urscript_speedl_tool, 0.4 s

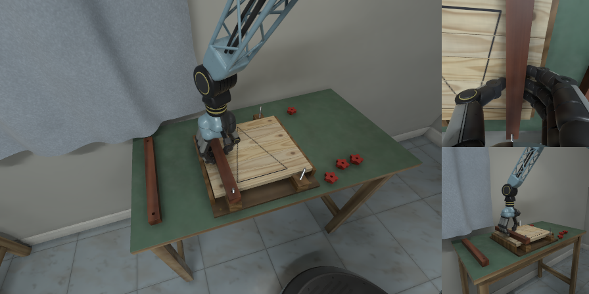R -38 527 455, -4 100 -1, -96 -4 -27, 31, tips 0 -28 175, 30 26 178, 0 26 178, -30 26 178. Base. Camera 1385, -4 74 67, 100 5 0

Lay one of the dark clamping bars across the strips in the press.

speedl(in_tool([0.000, 0.000, 0.000, 0.00, 0.00, 0.00]), a=5)
rq_move(188)
set_thumb([0.000, -0.046, 0.011])
set_index([0.000, 0.031, 0.006])
set_middle([0.000, 0.031, 0.006])
set_ring([0.000, 0.033, 0.006])
set_base([0.000, 0.000, 0.000])
